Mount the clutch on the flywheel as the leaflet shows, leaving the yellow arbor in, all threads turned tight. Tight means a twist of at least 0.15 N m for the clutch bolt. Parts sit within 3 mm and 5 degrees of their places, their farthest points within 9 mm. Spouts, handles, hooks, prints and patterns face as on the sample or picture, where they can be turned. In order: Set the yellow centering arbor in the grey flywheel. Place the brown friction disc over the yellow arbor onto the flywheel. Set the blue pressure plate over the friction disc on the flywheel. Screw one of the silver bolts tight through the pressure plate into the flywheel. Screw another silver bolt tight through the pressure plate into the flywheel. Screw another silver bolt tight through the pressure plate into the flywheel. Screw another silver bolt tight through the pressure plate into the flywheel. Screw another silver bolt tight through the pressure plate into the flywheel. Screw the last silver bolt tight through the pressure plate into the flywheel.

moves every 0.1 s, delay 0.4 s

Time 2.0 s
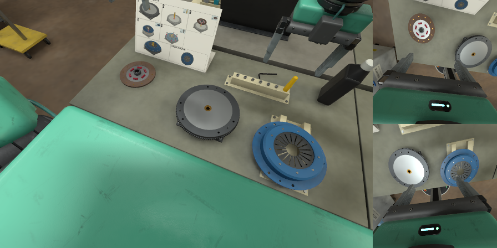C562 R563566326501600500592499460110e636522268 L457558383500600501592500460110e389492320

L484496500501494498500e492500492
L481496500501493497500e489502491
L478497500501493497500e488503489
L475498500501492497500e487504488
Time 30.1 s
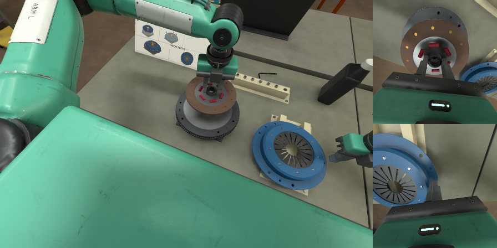C562 R619624285499600500596501473000e658552200 L522605340500600500599500486035e432538360

L499509499
L499506499
hold
hold
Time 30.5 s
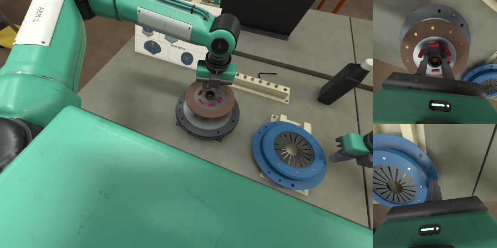C562 R619624285499600500596501473000e658552200 L521611339500600500599501486035e432542361

hold
hold
hold
L499499500
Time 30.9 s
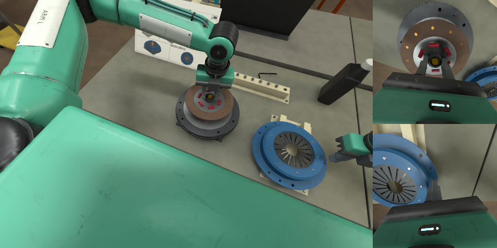C562 R619624285499600500596501473000e658552200 L522613339500600500599501486035e433543361

L500501500
L500505500
L499507499
L498508499
L498509499
L499509500
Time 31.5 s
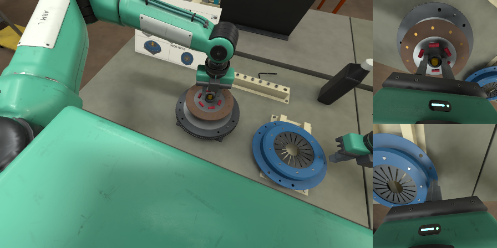C562 R619624285499600500596501473000e658552200 L522615340500600500599501486035e433544361

L499509500
L499509499
L499509499e503504500
Re500499503 L499507499e502503501
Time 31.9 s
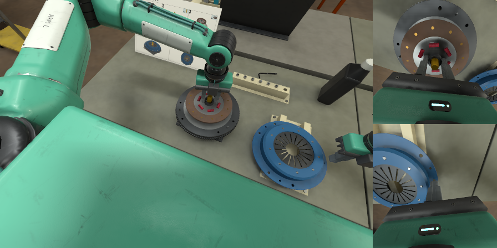C562 R619624285499600500596501473000e658552200 L522620340500600501599501486035e434547361

L499504500e502504500
Re500497504 L498502500e500501500
Le500500500
hold
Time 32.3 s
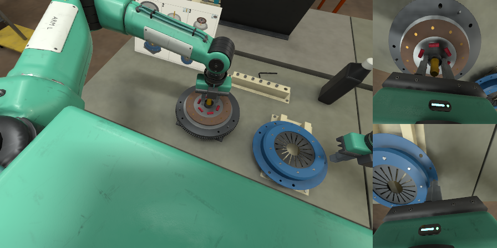C562 R619624285499600500596501473000e658552200 L522624339499600500599501486035e434549361

hold
hold
hold
L499499499500500500510
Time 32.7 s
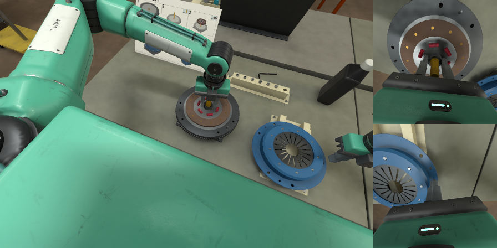C562 R619624285499600500596501473000e658552200 L522626340500600500599501486035e434550362

hold
hold
hold
L499498500
L499495500
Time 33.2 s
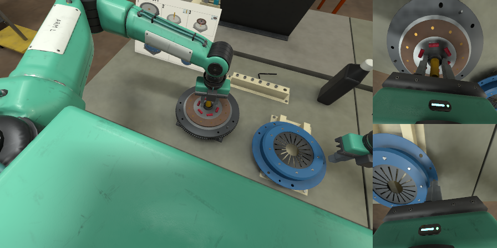C562 R619624285499600500596501473000e658552200 L522626340499600500599501486045e434550362

L499488499
L498478499
L498470499
L499467499
L500471499
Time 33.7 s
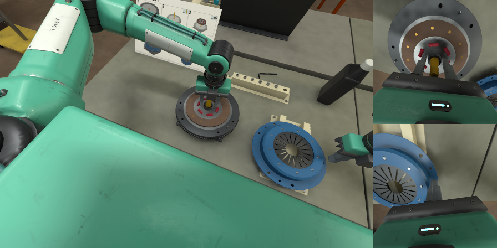C562 R619624285499600500596501473000e658552200 L522624340499600500599501486045e434548362

L502479497
L508487491e512491500
L515495484500502500500e522494501
L523498477500503500500e530498502
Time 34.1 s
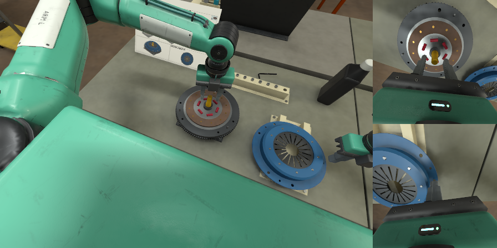C562 R619624285499600500596501473000e658552201 L522611340500600500599501486045e433542361

L530499471500503500500e540500501
L534500467500503500460e545500499
L535500465500504499460e547500496
L535500465500504499461
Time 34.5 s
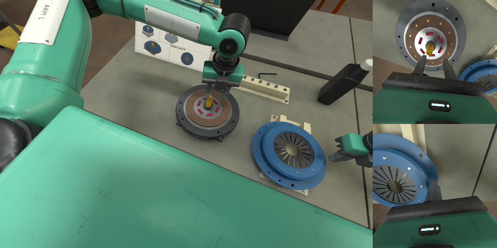C562 R619624285500600500596501473000e658552201 L529608333499600500599501484045e442540361

L535500465500504500500
L534505466500503500500
L532513468500503499500
L526521474499503499500
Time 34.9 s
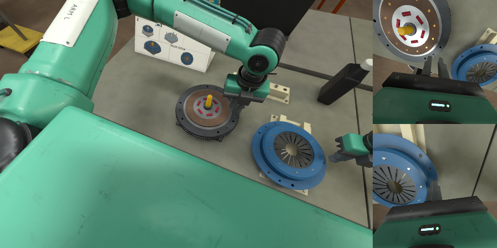C562 R619624285499600500596501473000e658552201 L544608319500600500598501479000e462539359

L518525481e526515491
L510525488500501499500e518513493
L504522495
L500515498
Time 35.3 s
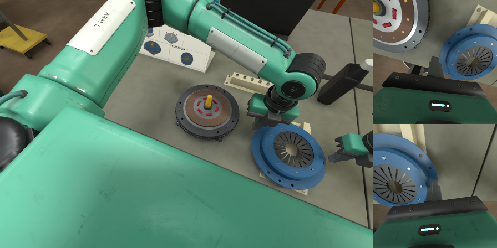C562 R619624285499600500596501473000e658552201 L559613305499600500596501474000e481543354

L499507500
hold
hold
hold
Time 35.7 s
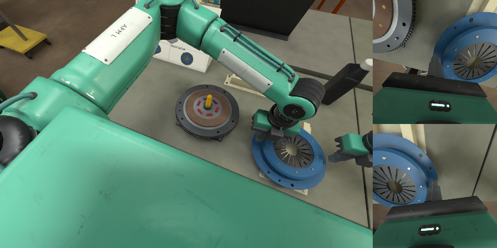C562 R619624285499600500596501473000e658552201 L562623302500600500596500473000e487548352

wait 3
R498500501 L500501499
R498502502 L501503499
R498506503 L502507499
R498510503 L503510499
R498511502 L502512499
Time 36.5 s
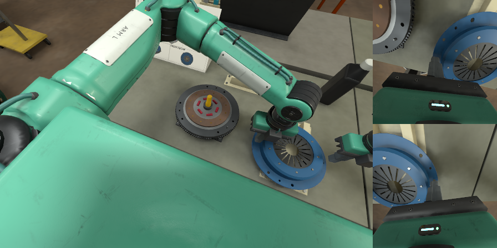C562 R619624285499600500596501473000e658552201 L562624302500600500596500473000e487549352

R498510500 L500511500
R497507500 L500508499
R495504501 L502504498
R493501501 L505501498
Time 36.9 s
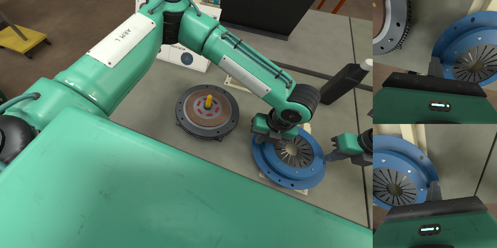C562 R618628286499600500596501473000e658553204 L564628302500600500596500473000e488552352

R491499501 L507500498
R490499502 L508499497
R488499502 L510499497
R488498503
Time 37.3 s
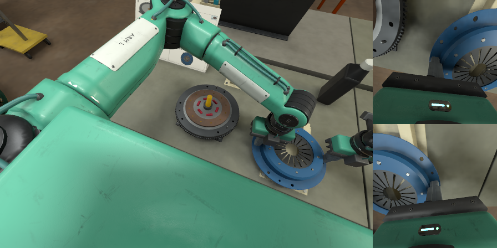C562 R617631287500600500596500473000e658554205 L565631302500600500596500473000e490554351

R488496503 L510497497
R488492502 L510493497
R488487502 L510488497
R487482502e500498504 L509482496e505490498
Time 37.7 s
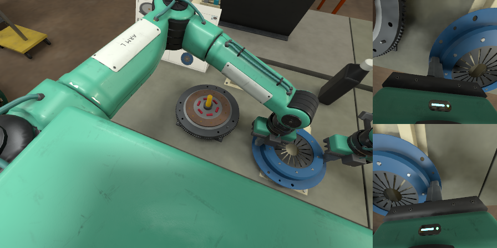C562 R617631287501600500596498471000e658554206 L565631302498600501596502472000e491554351

R486479501e501494503 L508478495
R486482500 L509480496
R486486501 L509484497
R487490502 L510488498
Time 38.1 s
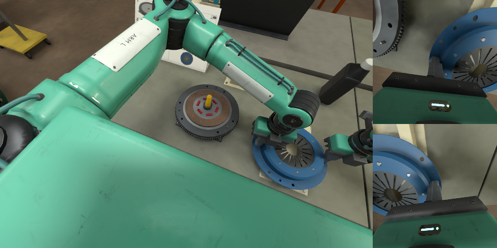C562 R617629287502600499596498471000e657554205 L564630301497600501596503472000e490552350

hold
hold
hold
R486491501 L509490496
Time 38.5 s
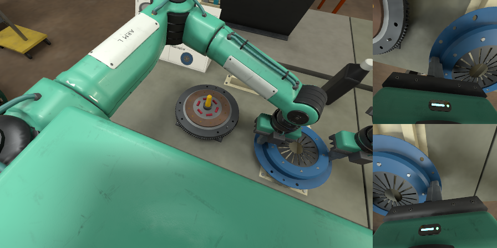C562 R617625287502600499596498471000e658552205 L564626301497600501596503472000e490550350

R486489501 L509488496
R485484502 L508482498499500497500
R483479502501499503500 L506476500
R478473504501501503500 L502471504499502496500
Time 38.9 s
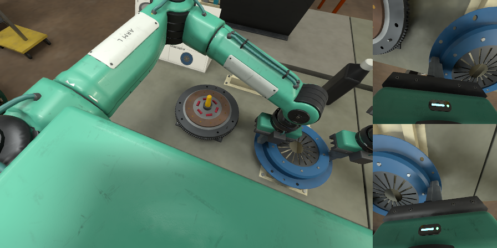C562 R617625287502600499596498471000e658552205 L564625301497600501596503472000e490549350

R472470506502502502500 L498468509499504496500
R466469508502504502500 L492467516499505496500
R460469510501507503500 L488467520499507496500
R455472512501509503500 L484470524499510497500e471485509
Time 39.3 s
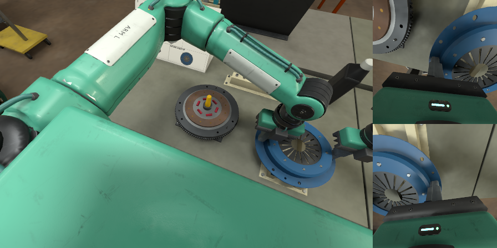C562 R615619287502600499595498468000e657551206 L563619303497600501595504469000e487546351

R452476513502510502500e497487541 L483474525499511497500
R451482514502510502500e494486546 L482480526499511497500
R450487515502510503500 L481485524499511497500
R450491515502510503500 L482489524499511497500
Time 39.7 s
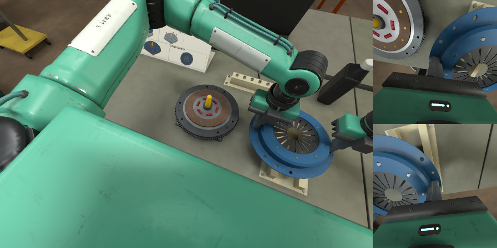C562 R604608291501600499590498456000e658548215 L554609313497600501590503457000e475540356

R450492516502510502500 L483491524499512497500
R450492517502511502500 L483492523498512497500
R450492518502511503500e481493551 L482492522498512497500
R450493519502511502500e478490551 L482492520499512497500
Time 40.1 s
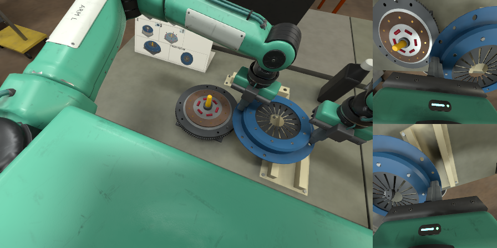C562 R587605295501600499580498441000e656544233 L543605326497600501581504442000e459539360

R451493519503511502500 L482492519499512497500
R450492520503511502500 L483493519498512498500e475499499
R451491521503511502500 L483493519498512498500
R451492522503511502500 L483492518498512498500
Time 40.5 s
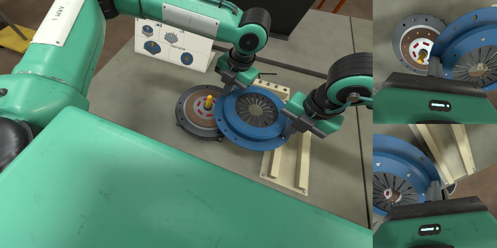C562 R569605300501600498568497427000e649541253 L532605339497600502568503427000e443541361

R452492523503511502500 L483492517498512498500
R454492522503511502500 L485493514498511498500
R457492521503510502500 L487494511499510498500
R464492519503508502500e472495526 L490494507499509499500
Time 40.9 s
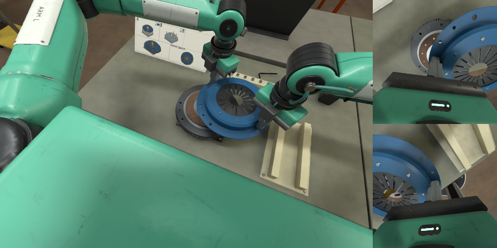C562 R551605306501600498553498415000e637539272 L521604351497600502554503416000e431541360

R472493518504506502500 L494495503498507499500
R480498515504504502500 L498500497498505499500
R487504512503502502500 L502505493
R492508510 L505509490498501499500
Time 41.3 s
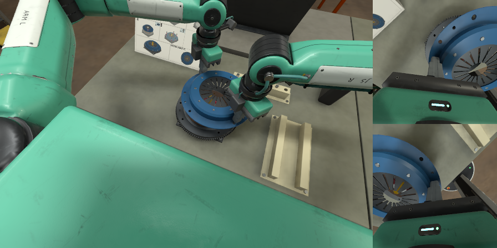C562 R536606312501600497539497408000e625539286 L513605361498600502540503408000e422542358

R495510509 L506512489
R496509508 L506511488
R496505508 L506507488e506503502
R496500508 L506501488
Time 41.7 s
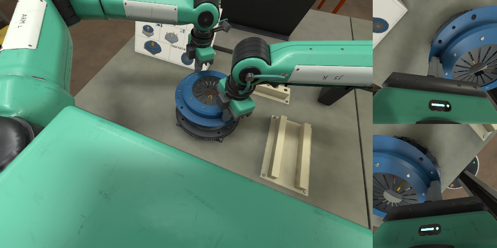C562 R531610314500600497535497406000e620542290 L511609364497600502535503407000e420545358

L506497488
hold
hold
hold
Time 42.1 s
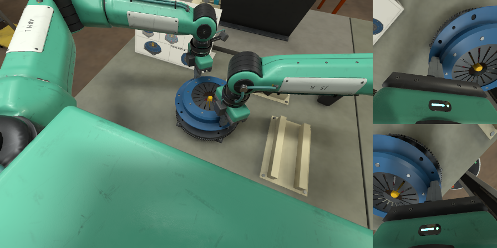C562 R531618314500600497535497406000e620546290 L511617364498600502535503406000e420549358

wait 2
R496493508504500501500 L507495487
R496496508 L507497487498501498500
R497499507503500500500 L508502486
R497501506502501500500 L509505486497501498500
R497503507 L509507486497501498500
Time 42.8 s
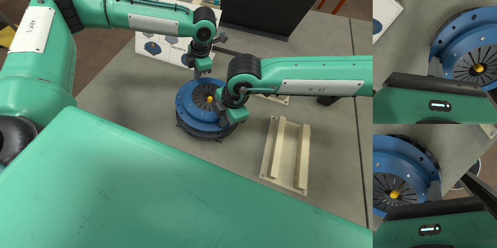C562 R531618314500600497535498406000e620546290 L511617364498600502535503406000e420549358

R497504508 L508506487
R496503509 L507504488
R496502508 L507503488
R496501508 L507503487
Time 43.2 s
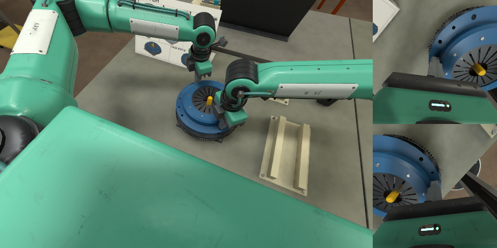C562 R531622313501600496533496406000e619548291 L512622364499600501534502406000e420552358

R496501509 L506502487
R496500509 L506502488
R496498509 L506501488
R496496509 L506498488
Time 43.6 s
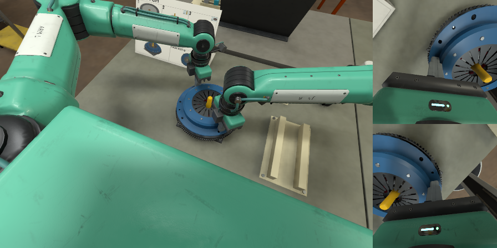C562 R531627313501600497533496406000e619551291 L512627364499600501533502406000e421554358

R496497509 L506499487
hold
hold
hold
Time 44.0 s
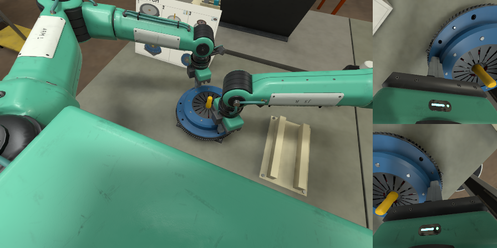C562 R531629313501600497533497406000e619553292 L512629364499600502533502406000e421555359

R496497507 L505499488
R497497506 L505499490
R498497503 L504499493
R499497499 L502499497498500499500
R500497496 L501499500
R501497494 L500498502
R502496495 L500496503
